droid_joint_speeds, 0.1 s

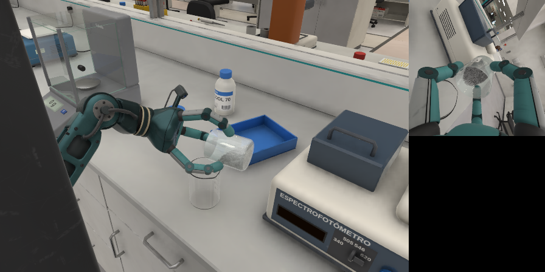R joints 77 -1 122 -32 -68 106, -21 -427 161, -85 -48 -21, -52 72 47, 60, tips 0 -38 152, 32 19 152, -34 20 152. Torso joints 742. Camera -323 -56 504, 57 -61 -56, -73 -69 0

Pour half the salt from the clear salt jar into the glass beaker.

[-0.10, -0.16, -0.16, -0.33, 0.38, 0.11, 0.70, 0.000, 0.000, 0.000, 0.010, 0.010, 0.000, 0.000, 0.000, 0.000, 0.000]
